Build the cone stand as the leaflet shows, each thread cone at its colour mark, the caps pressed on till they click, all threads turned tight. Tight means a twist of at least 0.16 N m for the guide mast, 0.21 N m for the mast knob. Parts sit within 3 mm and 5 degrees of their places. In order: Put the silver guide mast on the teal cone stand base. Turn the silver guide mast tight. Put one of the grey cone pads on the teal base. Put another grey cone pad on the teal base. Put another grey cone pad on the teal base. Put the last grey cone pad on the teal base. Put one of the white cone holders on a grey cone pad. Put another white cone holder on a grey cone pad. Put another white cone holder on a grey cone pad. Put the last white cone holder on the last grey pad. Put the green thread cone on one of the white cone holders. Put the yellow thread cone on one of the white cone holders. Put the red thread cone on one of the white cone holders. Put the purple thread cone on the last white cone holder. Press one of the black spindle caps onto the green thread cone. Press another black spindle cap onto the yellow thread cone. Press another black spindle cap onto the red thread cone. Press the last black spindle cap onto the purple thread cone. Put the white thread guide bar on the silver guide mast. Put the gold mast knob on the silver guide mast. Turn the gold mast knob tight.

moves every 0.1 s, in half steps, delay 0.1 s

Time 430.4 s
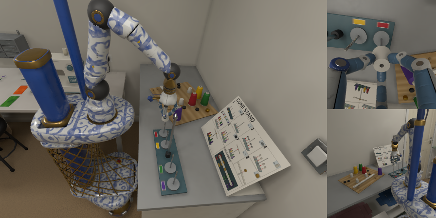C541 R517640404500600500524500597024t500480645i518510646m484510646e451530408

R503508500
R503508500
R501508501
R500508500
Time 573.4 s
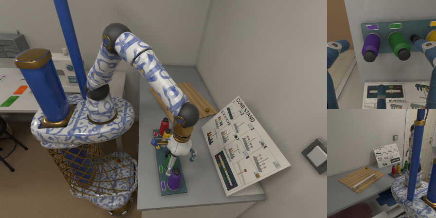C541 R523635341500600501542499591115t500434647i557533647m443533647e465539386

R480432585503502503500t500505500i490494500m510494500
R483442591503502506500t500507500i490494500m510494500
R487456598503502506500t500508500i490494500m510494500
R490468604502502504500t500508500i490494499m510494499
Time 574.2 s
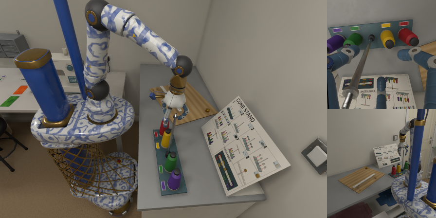C541 R519620383496600502544500590062t500452647i530517637m470517637e448530405

R506522610501494501500t500512491i497499496m503498496
R507530606501494501500t500511488
R508534604501494501500t500508495i497498498m503498498
R510538603500492500500t500505501i493496496m507496496
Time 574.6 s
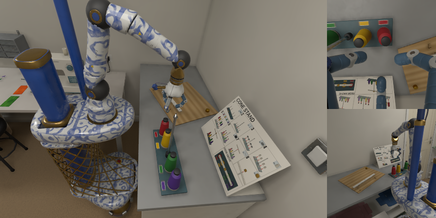C541 R521626406495600501540501592048t500467636i527516633m473515633e450530409

R507540603501492499500t500499500i500500499m500500499
R506542602501492499500t500501496i501501500m499501500
R507544600501490499500t500502497i498498499m503499499
R510546600503490497500t500501497i502501501m498501501
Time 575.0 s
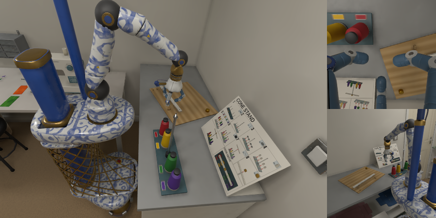C541 R523635428495600501534501594043t500469634i525514631m475514632e457532412

R510546600503488497500m498501501
R508548599501488499500
R507548597500488497500
R508550599501488496500
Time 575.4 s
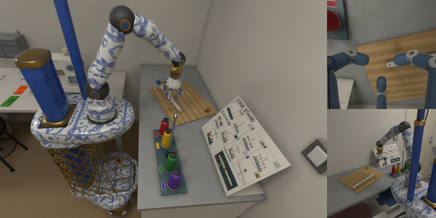C541 R525646450496600500526501597046t500469633i527515632m474515632e468537419

R508550599501488496500
R508550596503488497500
R507552597503488497500
R505552596500488497500
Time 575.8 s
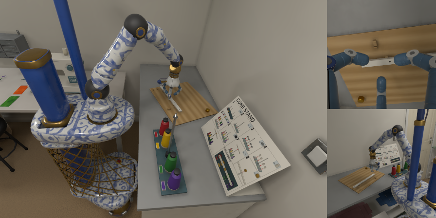C541 R527657471498600500517500599046t500469633i527515632m473515632e478545429

R508552593500488497500
R508554590501490496500
R506550569503492497500
R504542542503494497500
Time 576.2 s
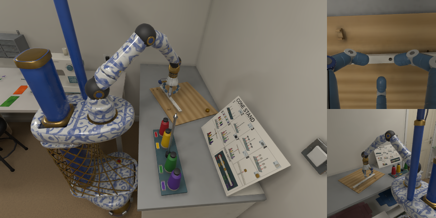C541 R528668490499600500510500600046t500469633i527515632m473515632e486556442

R503528520
hold
hold
hold
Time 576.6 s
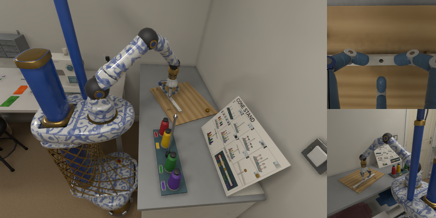C541 R528672492500600500508500600046t500469633i527515632m473515632e487559444

R501500499
hold
R500504500
R500520500
R500538500497498500500
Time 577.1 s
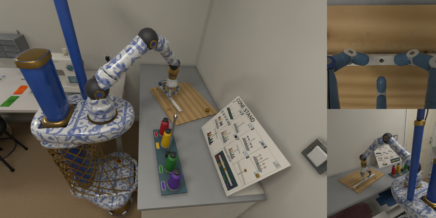C541 R528673492500600501508499600046t500469633i527515632m473515632e488560444

R503544500
R500536500
R499520499
hold
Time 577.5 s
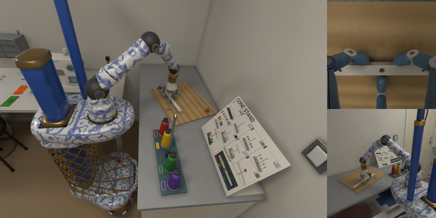C541 R529681492500600499507501600046t500469633i527515632m473515632e490564447

hold
R500500500t500499500
Rt500505500i495497500m505497500
Rt500511500i490494500m510494500
Ri490494500m510494500
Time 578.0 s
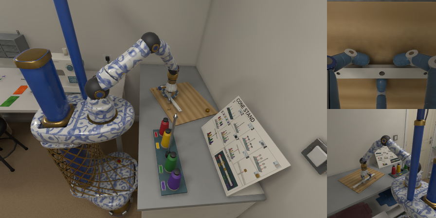C541 R529681492500600499507501600036t500474633i523513633m478513633e490564447

Rt500511500i490495500m509495500
Rt500499499i499500499m502499498
Rt500500497i497499496m505497495
Rt500502496i495498494m508495493
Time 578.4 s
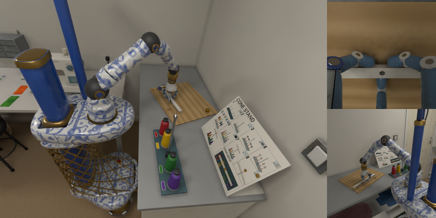C541 R529681492500600499507501600028t500478632i518509632m480512633e490564447

Rt500503497m507496495
R500488497t500505498i493498497m509495496
R500474497i494499498
R501454482i494499499
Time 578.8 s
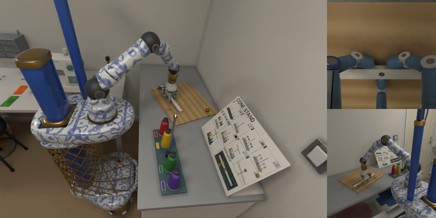C541 R529679492500600499507501600025t500479631i517508630m480511632e489562446

R500440456500502500500m510495495
R501430435501504501500
R502428422t500503499i494500497m510494494
R502430414499504501500
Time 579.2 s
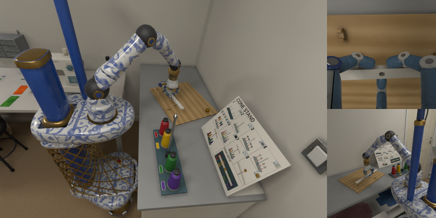C541 R529665480500600501509499600025t500480631i517508631m481512633e484551435

R500432412499504501500
R502432411
R503432409500502503500
R500432409500504503500
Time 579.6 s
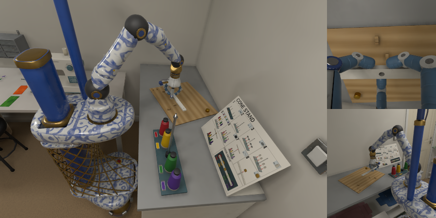C541 R529651461500600501512499599025t500480631i517507631m480511633e474541423

R500434409499504504500
R500434409497504503500
R500434409499504501500
R500434409500504503500i494501498
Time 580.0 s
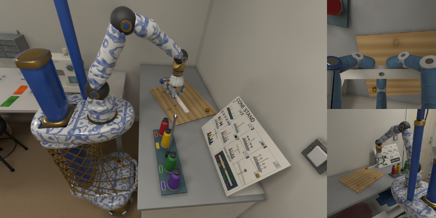C541 R528636441499600501515499599025t500480631i517508631m480511633e463534414

R500434409
R500434407499504504500
R498434407
R499436408499504501500
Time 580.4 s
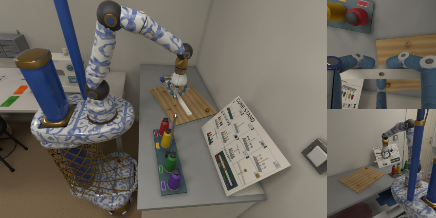C541 R528623422497600501517499598025t500480631i517508631m480511633e454531410

R498436407499504501500
R495438407500504503500
R493440405
R492442404497504503500
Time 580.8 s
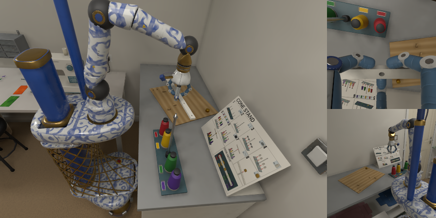C541 R526609402496600502520499598025t500480631i517508631m480511633e449530408

R489444404
R486452401497504500500
R483462399499504499500
R482482403498502496500i494502498
